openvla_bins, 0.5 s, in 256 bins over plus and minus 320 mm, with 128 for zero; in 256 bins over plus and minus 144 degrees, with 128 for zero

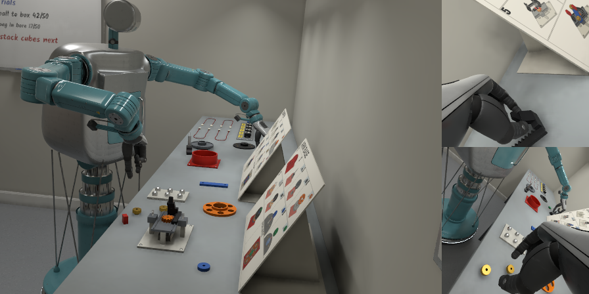R -248 69 1254, -7 97 25, 26 -22 94, 20, tips 15 22 124, 15 72 126, 7 43 74. L 189 22 1973, -7 97 24, -78 -20 59, 5, tips 15 -33 124, 16 -63 125, 6 -44 71. Base. Camera 533, 7 -97 -24

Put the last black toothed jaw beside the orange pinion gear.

128 128 128 128 128 128 53 128 128 128 128 128 128 128 128 128 121 97 105 128 127 128 0 128 127 128 128 128 128 128 128 127 128 128 128
